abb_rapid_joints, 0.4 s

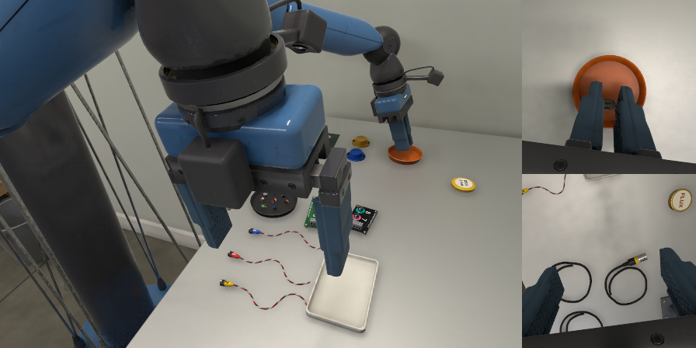R joints -12 9 107 5 -110 98, 486 -110 264, 8 11 -99, 99 11 9, 94. L joints 38 15 55 16 -56 132, 484 472 36, 34 -1 -94, -3 -100 0, 16. Torso joints 845. Base. Camera 597 -280 469, -46 68 -57, 85 51 -8
T_ROB_R: MoveAbsJ [-11.9,9.3,107.1,5.3,-110.3,97.6], vmax, fine, tool0;
T_ROB_R: g_MoveTo 94.0;
T_ROB_L: MoveAbsJ [38.4,15.4,54.6,15.7,-55.5,132.3], vmax, fine, tool0;
T_ROB_L: g_MoveTo 15.6;
Set_torso [845.0];
Set_base [0.0,0.0,0.0];

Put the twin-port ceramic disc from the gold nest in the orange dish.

T_ROB_R: MoveAbsJ [-11.9,9.2,107.2,5.3,-110.4,97.6], vmax, fine, tool0;
T_ROB_L: MoveAbsJ [37.5,18.4,47.4,16.3,-51.2,131.9], vmax, fine, tool0;
T_ROB_L: g_MoveTo 14.6;
Set_base [-0.2,0.1,0.0];
